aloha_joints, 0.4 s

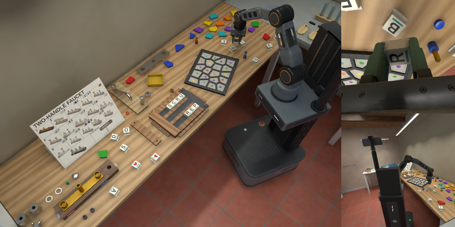R joints 83 34 95 0 51 36, 116 -488 96, 0 0 -100, -87 49 0, 33. Torso joints 516. Base. Camera 1080 772 1419, -20 -54 -82, -93 37 -1
[1.457, 0.599, 1.652, -0.001, 0.887, 0.622, 0.35, 0.516, 0.000, 0.000, 0.000]

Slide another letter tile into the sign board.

[1.208, 0.489, 1.841, 0.006, 0.805, 1.011, 0.23, 0.516, 0.000, 0.000, 0.000]
